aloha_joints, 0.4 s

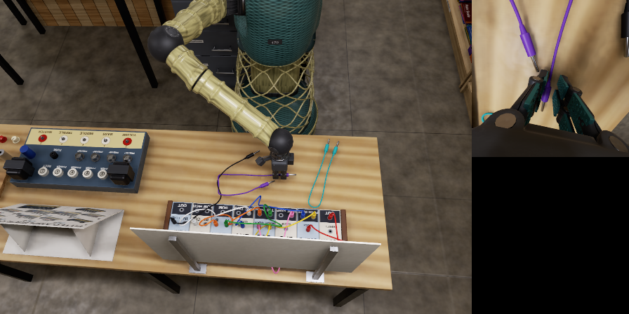R joints 116 17 55 93 117 63 152, 769 42 863, 1 3 -100, -100 0 -1, 21. Torso joints 529. Base. Camera 1381 20 2160, -46 -10 -88, -9 99 -7
[2.032, 0.289, 0.967, 1.621, 2.044, 1.101, 2.659, 0.19, 0.529, 0.000, 0.000, 0.000]

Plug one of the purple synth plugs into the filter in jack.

[2.029, 0.291, 0.966, 1.621, 2.042, 1.100, 2.650, 0.19, 0.529, 0.000, 0.000, 0.000]
